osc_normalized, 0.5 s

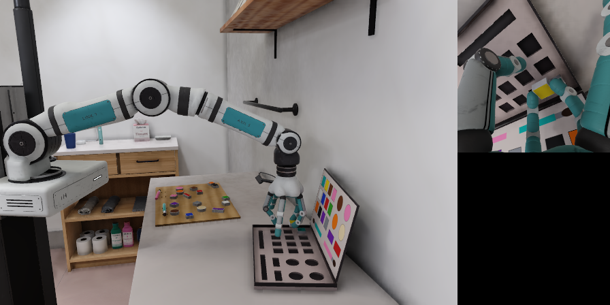R 768 142 53, 0 0 -100, 100 8 0, 45, tips 0 -29 145, 103 -33 136, 20 24 147, -20 24 146, -103 -34 137. Base. Camera 717 -851 474, -12 97 -20, 99 12 -2

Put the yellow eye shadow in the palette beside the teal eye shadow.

[0.157, -0.139, -0.081, 0.004, -0.001, -0.021, 0.47, 0.000, 0.000, 0.000, 0.000, 0.000, 0.000, 0.000, 0.000, 0.000, 0.000, 0.000, 0.000, 0.000, 0.000, 0.000, 0.000, 0.000, 0.000]
